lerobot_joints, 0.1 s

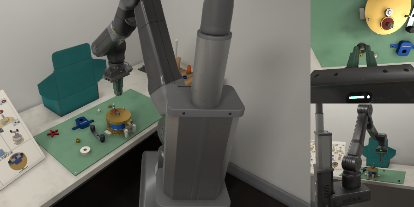R joints -40 36 90 0 54 -9, 468 253 136, 1 0 -100, -76 65 -1, 15. Torso joints 419. Base. Camera -548 95 703, 85 -1 -53, 0 -100 2
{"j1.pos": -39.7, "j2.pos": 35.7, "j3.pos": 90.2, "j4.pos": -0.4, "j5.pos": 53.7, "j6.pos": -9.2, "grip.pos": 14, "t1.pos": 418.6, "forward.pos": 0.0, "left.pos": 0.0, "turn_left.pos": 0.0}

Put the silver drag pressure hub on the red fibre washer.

{"j1.pos": -44.5, "j2.pos": 30.9, "j3.pos": 95.7, "j4.pos": -0.1, "j5.pos": 53.2, "j6.pos": -4.6, "grip.pos": 6, "t1.pos": 418.6, "forward.pos": 0.0, "left.pos": 0.0, "turn_left.pos": 0.0}
